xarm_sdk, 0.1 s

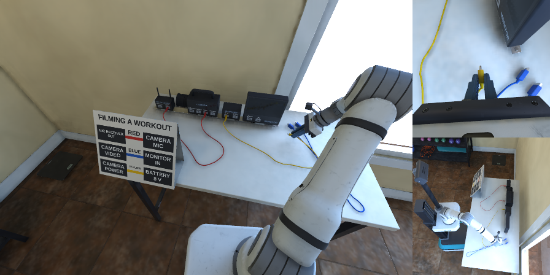R 597 -238 900, 15 47 -87, 96 -27 2, 10. Base. Camera 1 155 1520, 66 4 -75, 6 -100 0
arm.set_servo_cartesian([597.4, -237.8, 899.7, 178.9, -29.4, 75.1])
arm.set_gripper_position(81)
base.move(0.0, 0.0, 0.0)

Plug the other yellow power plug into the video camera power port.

arm.set_servo_cartesian([608.0, -196.2, 919.2, 177.6, -32.0, 68.7])
arm.set_gripper_position(3)
base.move(0.2, 0.0, 0.0)
